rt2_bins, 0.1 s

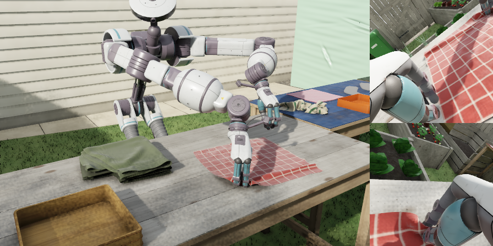R 1047 -127 821, 2 0 -100, 74 -67 2, 0, tips 21 45 154, 31 62 155, 5 57 153. L 791 237 877, 10 0 -99, -98 14 -10, 4, tips 22 -45 154, 30 -71 155, 6 -70 154. Base. Camera 1803 -798 1383, -81 48 -33, 52 86 -2

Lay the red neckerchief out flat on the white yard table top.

0 128 128 131 126 126 128 255 128 128 128 128 128 128 128 128 128 128 128 128 128 128 128 245 128 128 128 128 128 128 128 128 128 128 128 128
